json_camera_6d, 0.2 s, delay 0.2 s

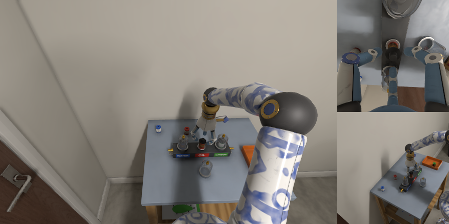R 174 130 810, -1 76 65, -38 60 -71, 52, tips 0 -33 146, 29 17 146, -30 17 146. Base. Camera 749, 0 -76 -66
{"arm": {"position": [0.174, 0.130, 0.810], "rotation": [0.927, 0.249, -0.282, -0.376, 0.597, -0.709], "gripper": 0.052, "thumb": [0.000, -0.033, 0.146], "index": [0.029, 0.017, 0.146], "middle": [-0.030, 0.017, 0.146]}, "base": [0.000, 0.000, 0.000]}

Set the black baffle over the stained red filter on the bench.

{"arm": {"position": [0.174, 0.134, 0.814], "rotation": [0.926, 0.249, -0.282, -0.376, 0.598, -0.707], "gripper": 0.039, "thumb": [0.000, -0.026, 0.146], "index": [0.023, 0.014, 0.146], "middle": [-0.025, 0.015, 0.146]}, "base": [0.000, 0.000, 0.000]}
